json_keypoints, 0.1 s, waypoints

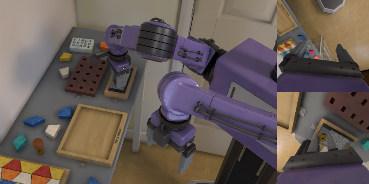R 202 -506 64, 0 0 -100, -27 -96 0, 27. L 418 -68 280, 0 0 -100, 0 100 0, 94. Camera 821 213 973, -50 -49 -71, -73 68 5
{"right": {"points": [202.2, -506.1, 184.5, 208.4, -483.9, 64.4, 195.7, -528.8, 64.5]}, "left": {"points": [418.3, -67.7, 399.8, 418.3, -10.7, 279.7, 418.5, -124.7, 279.8]}}

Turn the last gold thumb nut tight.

{"right": {"points": [202.6, -505.7, 184.6, 221.6, -500.0, 64.5, 182.8, -511.7, 64.7]}, "left": {"points": [419.2, -67.1, 400.0, 418.7, -10.2, 280.0, 419.7, -124.2, 280.0]}}
